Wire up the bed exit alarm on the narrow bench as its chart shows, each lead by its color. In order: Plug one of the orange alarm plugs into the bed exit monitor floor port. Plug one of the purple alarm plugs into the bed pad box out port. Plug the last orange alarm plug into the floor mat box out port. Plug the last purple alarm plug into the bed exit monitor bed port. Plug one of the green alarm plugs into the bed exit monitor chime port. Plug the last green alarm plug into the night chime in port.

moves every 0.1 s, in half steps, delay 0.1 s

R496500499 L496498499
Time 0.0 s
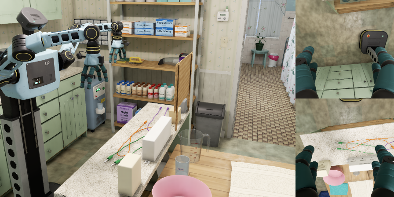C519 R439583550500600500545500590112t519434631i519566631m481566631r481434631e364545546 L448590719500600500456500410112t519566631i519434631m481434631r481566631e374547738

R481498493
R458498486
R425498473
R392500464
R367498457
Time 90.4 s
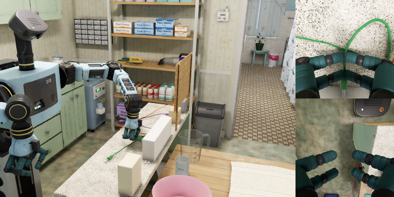C519 R407624432500600500533500595022t519480609i519519609m481519609r481481609e334584413 L479665565494600502530500595000t519505609i519494609m481494608r481506608e450589630

hold
Li500511491
L498498499
hold
hold
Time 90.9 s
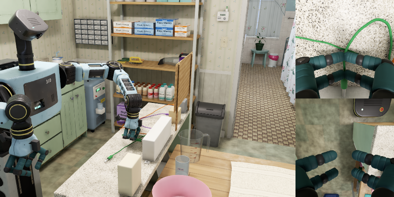C519 R407624432500600500533500595022t519480609i519519609m481519609r481481609e334583413 L479664565494600502530500595000t519505609i519494609m481493608r481506608e450589630

hold
L505496498500502500500
L510494495501504503500
L515494495
L514496497
L511498498
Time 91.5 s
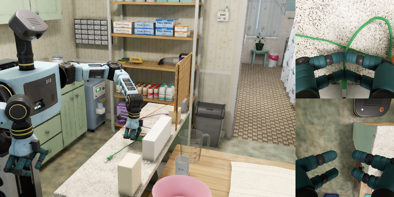C519 R407624432500600500533500595022t519480609i519519609m481519609r481481609e334583413 L481664564493600502532500595000t519505609i519494609m481493608r481506608e451589629

L510498497
L512498496
L513498494
L512500496
hold
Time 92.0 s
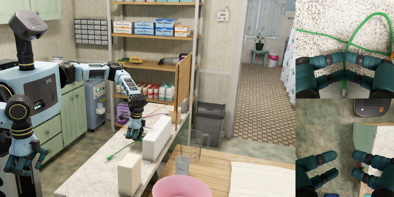C519 R407624432500600500533500595022t519480609i519519609m481519609r481481609e334584413 L483664564493600502532500595000t519505609i519494609m481493608r481506608e452589627

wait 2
L497498501
hold
L502498501
L510498497
L517498494m500510492
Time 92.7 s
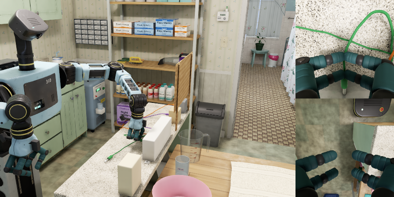C519 R407624432500600500533500595022t519480609i519519609m481519609r481481609e334584413 L485664563493600502532500595000t519505609i519494609m481493608r481506608e453589627

L520500493
L524498492t500492493i500512490m500511491r500490491
L527500491t500490492i500514488m500513489r500488489
L527498491t500489490i500516485m500515486r500486486
L530498490t500488489i500518483m500517484r500484484
